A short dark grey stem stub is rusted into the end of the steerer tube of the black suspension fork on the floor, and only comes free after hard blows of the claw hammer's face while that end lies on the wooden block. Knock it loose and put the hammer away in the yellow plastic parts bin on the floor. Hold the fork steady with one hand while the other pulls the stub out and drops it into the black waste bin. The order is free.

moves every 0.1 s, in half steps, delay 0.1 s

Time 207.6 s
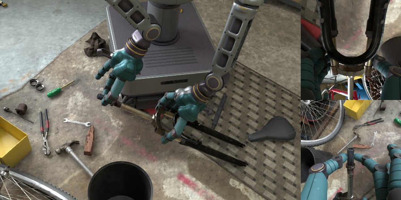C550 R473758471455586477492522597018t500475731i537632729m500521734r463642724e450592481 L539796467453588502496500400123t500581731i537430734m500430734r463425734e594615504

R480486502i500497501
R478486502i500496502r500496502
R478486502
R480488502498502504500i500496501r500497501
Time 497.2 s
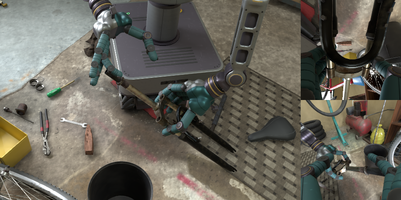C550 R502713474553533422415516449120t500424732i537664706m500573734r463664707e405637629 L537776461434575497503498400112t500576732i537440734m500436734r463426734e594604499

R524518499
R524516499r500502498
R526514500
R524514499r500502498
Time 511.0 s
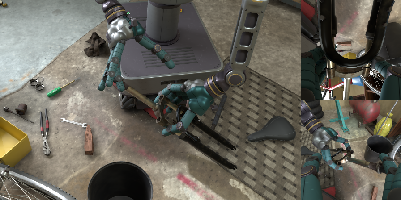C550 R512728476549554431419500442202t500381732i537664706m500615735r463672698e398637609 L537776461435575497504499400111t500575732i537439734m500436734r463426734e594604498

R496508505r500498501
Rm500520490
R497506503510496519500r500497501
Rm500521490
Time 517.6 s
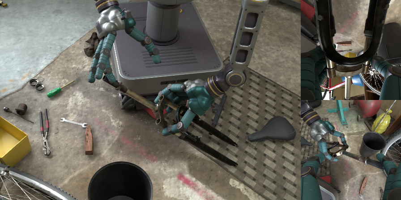C550 R501721478544563436421493439182t500393732i537664706m500603735r463664706e385621599 L537776461435576497504499400111t500575732i537438734m500436734r463428734e594603498

R497488497496500490500t500506500m500489500
R496490498495502487500t500506500m500489500
R497490497493502486500t500507500m500489500
R497488497493502486500t500508500m500496500
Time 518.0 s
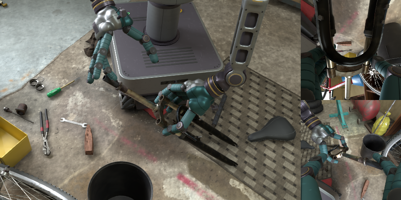C550 R500719477548558435421498439161t500401732i537664706m500590735r463664706e385620602 L537776461435576497504499400111t500575732i537438734m500436734r463428734e594603498

R497490497495502487500t500508500m500496500
R497490497495502487500t500508500m500497500
R499490497495502487500t500502500m500500499
R497490497495502487500t500502500i500497503m500491500r500497503
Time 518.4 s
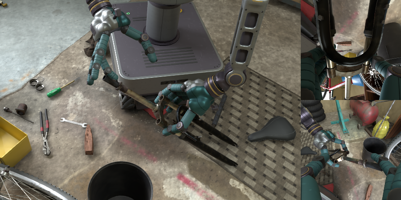C550 R499717475553551432420503440146t500409732i537664706m500584735r463664706e388622609 L537776461435576497504499400111t500575732i537438734m500436734r463428734e594603498

R499490497496502490500t500499500i500499500m500499500r500500501
R499492497496502490500t500504499i500500499
R498492499495502491500t500502500i500501499m500501500
R498492499495502491500t500508500i500496504m500489500r500495504
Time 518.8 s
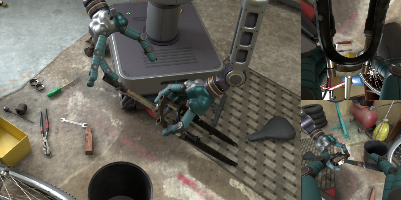C550 R499716475556545430420508441143t500411732i537663707m500582735r463664707e390625613 L537776461435576497504499400111t500575732i537438734m500436734r463428734e594603498

R501492498497502492500t500502500i500501500m500501500r500500499
R501494498499502493500t500502500r500501499
R500492500498500495500
R500494500497500497500
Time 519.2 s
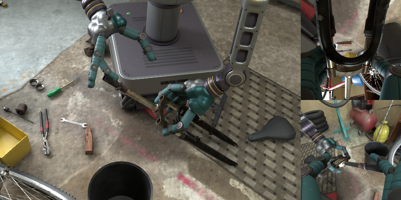C550 R499715474557541429420511442139t500414732i537664707m500581735r463664707e392627616 L537776461435576497504499400111t500575732i537438734m500436734r463428734e594603498

R502496501497500497500
R513506501
R523516501
R532520500
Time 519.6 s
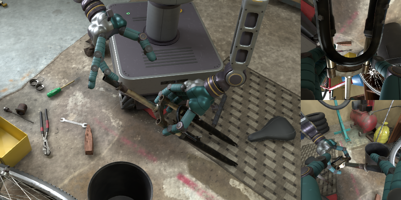C550 R500716474558538428420512441140t500414732i537665706m500583735r463664706e394629617 L537776461435576497504499400111t500575732i537438734m500436734r463428734e594603498

R532522500
R532522500500502500500
R532522500
R528518501
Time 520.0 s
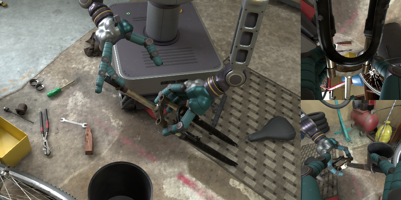C550 R507721473558538428420512442140t500414732i537664706m500583735r463664706e399635617 L537776461435576497504499400111t500575732i537438734m500436734r463428734e594603498

R523514503
R514506503
R506500502
hold
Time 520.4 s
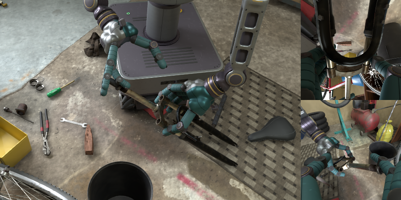C550 R510725473558538428419512442140t500414732i537664706m500583735r463664706e403640617 L537776461435576497504499400111t500575732i537438734m500436734r463428734e594603498

hold
Rt500495500m500506500
Rt500489500m500512500
Rt500488500m500512500
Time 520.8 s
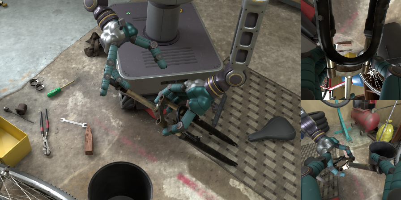C550 R510725473558538428420512442145t500412732i537664706m500585735r463664706e403640617 L537776461435576497504499400111t500575732i537438734m500436734r463428734e594603498

R502496501
hold
hold
hold
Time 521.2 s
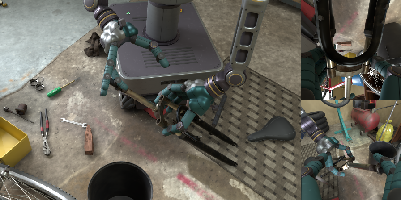C550 R510725473558538428420512442163t500403732i537664706m500594735r463664706e403640617 L537776461435576497504499400111t500575732i537438734m500436734r463428734e594603498

Rm500502499
Rt500495499m500507499
R504498502t500491500m500514499r500499501
R504500502499498502500t500495500m500509499
R504500502502498505500t500493500m500512499
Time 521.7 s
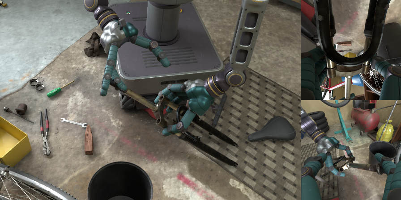C550 R511725473558538428420512442176t500397732i537664707m500601735r463665705e403640617 L537776461435576497504499400111t500575732i537438734m500436734r463428734e594603498

R504498502502498505500t500498500m500506499
Rt500494500m500513498r500497503
Rt500494501m500518497r500496503
Rt500491501m500521496r500496503
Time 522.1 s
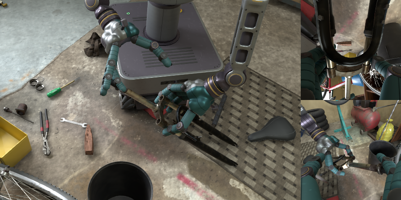C550 R511725473557540429420510441187t500392732i537664707m500607735r463667704e402639615 L537776461435576497504499400111t500575732i537438734m500436734r463428734e594603498

R500496500m500519495
Rm500515495r500495504
Rt500496499m500511496r500495505
Rm500509496r500494505
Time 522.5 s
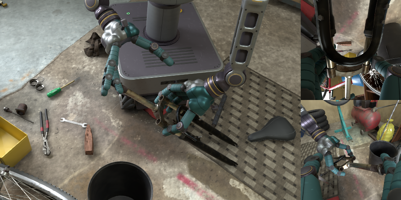C550 R511725473558540429420511441202t500384733i537664706m500620734r463665705e402639615 L537776461435576497504499400111t500575732i537438734m500436734r463428734e594603498

Rm500507496
Rm500506497
Rm500507496r500496504
Rm500507496r500497503
Rm500506496
Rr500493507
hold
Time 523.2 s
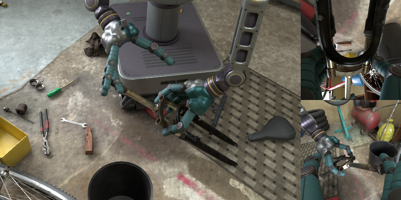C550 R511725473558540429420511441202t500381732i537664707m500617735r463665705e402639615 L537776461435576497504499400111t500575732i537438734m500436734r463428734e594603498

Rr500493507
Rm500510495
R501498503501498503500r500490509
R500502504503496508500m500513494
R500504506505494515500
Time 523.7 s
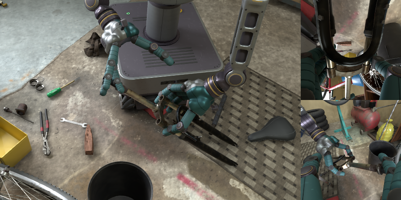C550 R511725473557541429420510441202t500381732i537664706m500612736r463667704e402639615 L537776461435576497504499400111t500575732i537438734m500436734r463428734e594603498

R499506508506492518500m500516493r500490509
R497508507506492518500m500517492
R495510507507492520500m500519492r500490509
R494508508506492522500m500520491r500489509
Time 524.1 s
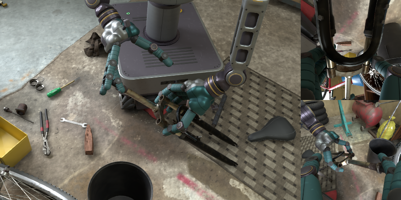C550 R511727475556547432421505439202t500381732i537664707m500611736r463666705e397635609 L537776461435576497504499400111t500575732i537438734m500436734r463428734e594603498

R493506508505492519500m500521491 L504486502504502502500
R493504506506494518500m500521490r500489509 L504486502
R494502504m500524489r500487510
Rm500526488r500487510
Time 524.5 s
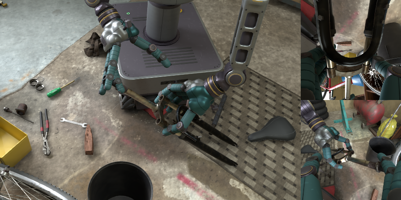C550 R510729475555552434423502437200t500381732i537664706m500609737r463665705e394632604 L537776462435576497504499400111t500575732i537438734m500436734r463428734e594603498

Rm500528488r500486510
Rm500529487
Rm500530486r500489507
R497500503504496517500r500493504
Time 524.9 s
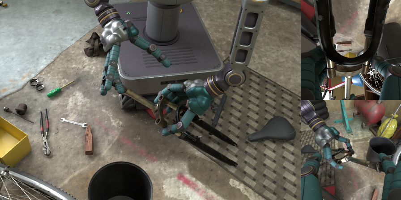C550 R510729476555551435423503437202t500381732i537664707m500615736r463660709e393632604 L537776462435576497504499400111t500575732i537438734m500436734r463428734e594603498

R495500502r500492505
Rr500494504
Rr500496503
R491500501m500521489r500496504
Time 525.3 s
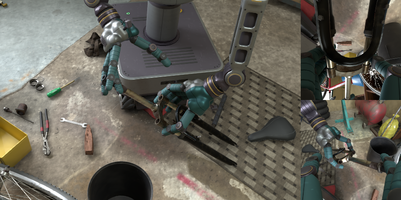C550 R510729476556552435424502435202t500381732i537664707m500619734r463659709e393631603 L537776461435576497504500400111t500575732i537438734m500436734r463428734e593603498

R488498502m500520489
R486496503505500519500
R484496502m500519490r500496504
R482494501504498521500
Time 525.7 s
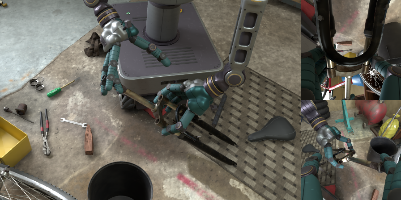C550 R510728476556552436424503435202t500381732i537664707m500618734r463661707e392630602 L536776462434576497504500400111t500575732i537438734m500436734r463428734e593603498

R480496501
R480494501m500520490r500495505
Rr500494506
hold
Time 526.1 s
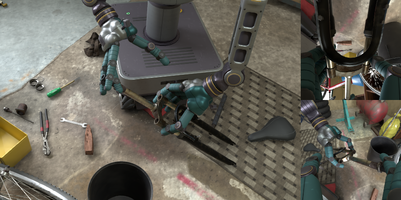C550 R509728476557553437425503434202t500381732i537664707m500617735r463662707e390628599 L536775462434576497504500400111t500575732i537438734m500436734r463428734e593603498

Rr500494506
Rr500496504
hold
Rm500523489
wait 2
R484496502502500522500r500493506
R481496503m500523488
